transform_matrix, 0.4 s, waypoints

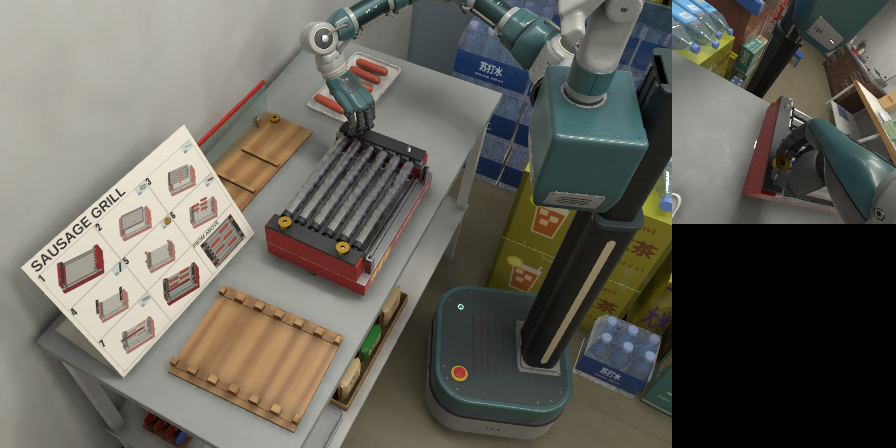R 474 -165 132, 0 0 -100, -83 55 0, 19, tips 16 30 124, 22 63 125, 4 65 125, -13 59 122, -28 62 109. Base. Camera 382 955 1196, 8 -61 -79, -99 -13 1
matrix: -0.550 -0.835 0.001 0.474 -0.835 0.550 -0.004 -0.165 0.002 -0.003 -1.000 0.132; gripper: 0.019; thumb: 0.016 0.030 0.124; index: 0.022 0.063 0.125; middle: 0.004 0.065 0.125; ring: -0.013 0.059 0.122; little: -0.028 0.062 0.109
base: 0.000 0.000 0.000

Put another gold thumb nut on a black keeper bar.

matrix: -0.984 -0.180 0.008 0.472 -0.180 0.984 0.001 -0.163 -0.008 -0.001 -1.000 0.132; gripper: 0.005; thumb: 0.018 0.048 0.118; index: 0.021 0.054 0.122; middle: 0.005 0.060 0.123; ring: -0.013 0.060 0.122; little: -0.027 0.063 0.109
